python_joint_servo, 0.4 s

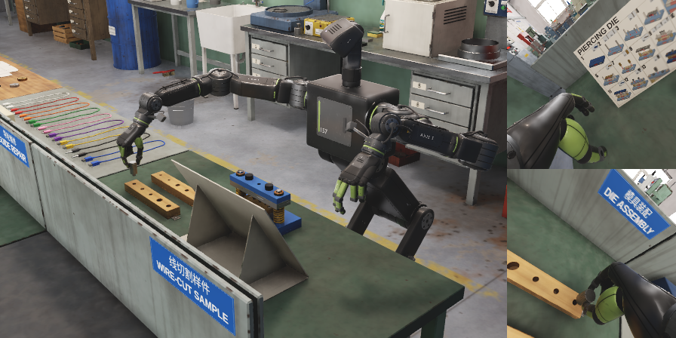R joints 103 54 -110 58 101 -48 3, 638 -455 112, 0 2 -100, 100 -1 0, 10, tips 15 29 124, 15 65 125, 7 44 64, -10 41 57, -21 41 52. L joints 97 84 -74 114 81 -79 30, 439 394 210, 0 0 -100, -100 -1 0, 68, tips 15 -5 124, 24 -88 126, 6 -89 125, -10 -40 66, -21 -39 59. Torso joints 370. Base. Camera 1504 1344 939, -56 -72 -41, -78 63 -3
right.servo_j([1.793, 0.942, -1.924, 1.012, 1.757, -0.846, 0.058])
right.gripper.move(0.010)
right.move_thumb(0.015, 0.029, 0.124)
right.move_index(0.015, 0.065, 0.125)
right.move_middle(0.007, 0.044, 0.064)
right.move_ring(-0.010, 0.041, 0.057)
right.move_little(-0.021, 0.041, 0.052)
left.servo_j([1.691, 1.473, -1.290, 1.984, 1.420, -1.374, 0.528])
left.gripper.move(0.068)
left.move_thumb(0.015, -0.005, 0.124)
left.move_index(0.024, -0.088, 0.126)
left.move_middle(0.006, -0.089, 0.125)
left.move_ring(-0.010, -0.040, 0.066)
left.move_little(-0.021, -0.039, 0.059)
torso.move(0.370)
base.move(0.000, 0.000, 0.000)

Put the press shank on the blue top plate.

right.servo_j([1.887, 1.008, -1.898, 1.285, 1.703, -0.914, 0.105])
right.gripper.move(0.000)
right.move_thumb(0.016, 0.042, 0.120)
right.move_index(0.017, 0.051, 0.121)
right.move_middle(0.007, 0.045, 0.063)
right.move_ring(-0.010, 0.042, 0.056)
left.move_index(0.024, -0.089, 0.125)
